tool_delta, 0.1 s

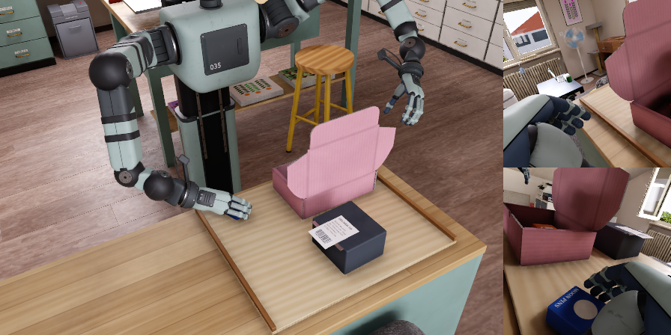R -86 775 867, 43 78 46, 86 -19 -47, 70, tips 13 -2 104, 18 81 105, 3 81 105, -10 81 102. L 352 662 1078, -50 80 -33, -32 18 93, 72, tips 12 3 105, 18 -81 105, 3 -82 106, -11 -82 102. Base. Camera 1683, -3 60 80, 100 5 0

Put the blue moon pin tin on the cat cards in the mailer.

R500501500500500500499t499502500i500498500m500499500r500498500 L500500500500500500501t500500500i500500500m500500500r500500500 B500500500
